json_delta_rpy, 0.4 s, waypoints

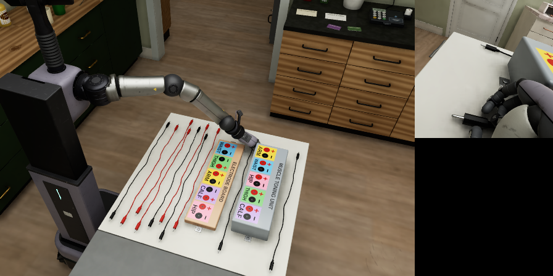R 342 -739 2, 45 -13 -88, -29 -96 0, 11, tips 14 22 90, 15 56 92, 5 36 63, -9 34 56. Base. Camera -842 -940 1185, 68 25 -69, 35 -94 1

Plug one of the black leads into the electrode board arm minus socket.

{"arm": {"position": {"x": -0.3, "y": -0.1, "z": -7.0}, "rotation": {"roll": 0.0, "pitch": -0.1, "yaw": 0.0}, "grip": 0.15, "thumb": {"thumb_x": 0.1, "thumb_y": -0.2, "thumb_z": 0.0}, "index": {"index_x": 0.0, "index_y": 0.1, "index_z": 0.0}, "middle": {"middle_x": 0.5, "middle_y": 0.0, "middle_z": 0.0}, "ring": {"ring_x": 0.0, "ring_y": 0.0, "ring_z": 0.1}}, "base": {"forward": 0.2, "left": 0.1, "turn_left": 0.0}}
